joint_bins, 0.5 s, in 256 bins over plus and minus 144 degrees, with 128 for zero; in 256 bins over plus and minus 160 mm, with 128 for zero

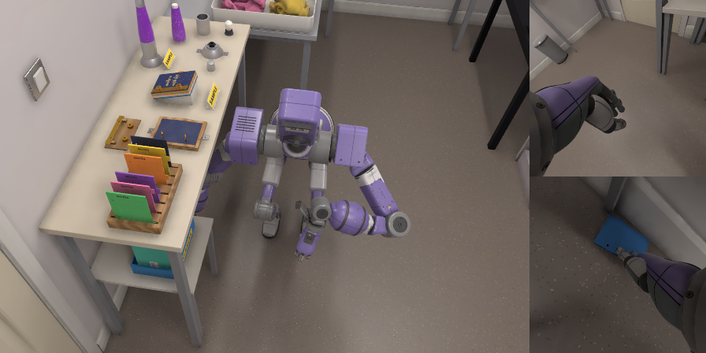R joints 37 35 -31 28 52 -14 73, 191 -494 32, -3 37 -93, 4 -93 -37, 30, tips 56 104 74, 27 144 97, 4 154 101, -18 145 98. L joints 90 42 -63 144 38 -99 70, 426 65 484, -22 -4 -97, -95 23 21, 13, tips 15 -33 125, 24 -61 126, 6 -60 125, -10 -40 66. Torso joints 16. Base. Camera 1356 41 2012, -64 -8 -77, -15 99 2

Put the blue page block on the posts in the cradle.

124 128 130 135 112 126 144 79 128 128 128 128 128 128 128 128 127 128 128 128 128 128 128 128 128 128 128 35 128 128 128 128 128 128 128 128 128 128 128 128 128 128 128 128
